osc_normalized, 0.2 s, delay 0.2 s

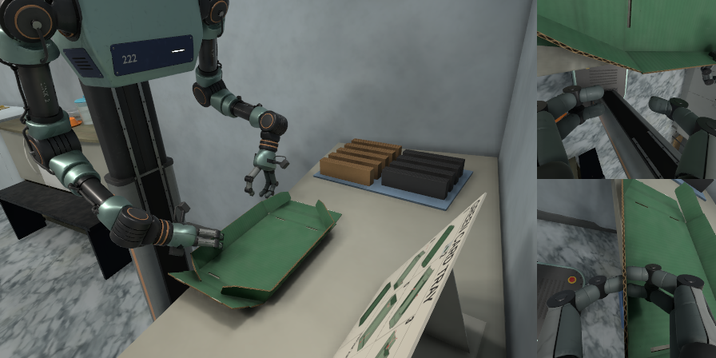R 280 -48 26, 24 78 -58, 91 4 42, 0, tips 0 -9 129, 12 6 130, -12 6 130. L 231 177 45, 2 -50 -87, 3 -87 50, 50, tips 0 34 131, 12 -33 132, -12 -33 132. Base. Camera 876 -508 547, -59 68 -43, 78 62 -9

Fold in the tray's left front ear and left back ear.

[0.004, 0.002, -0.001, 0.000, 0.000, 0.000, 1.00, 0.000, 0.000, 0.000, 0.000, 0.000, 0.000, 0.000, 0.000, 0.000, 0.189, -0.073, 0.019, -0.019, 0.002, 0.000, 0.22, 0.000, 0.000, 0.000, 0.000, 0.000, 0.000, 0.000, 0.000, 0.000, 0.000, 0.000, 0.000]
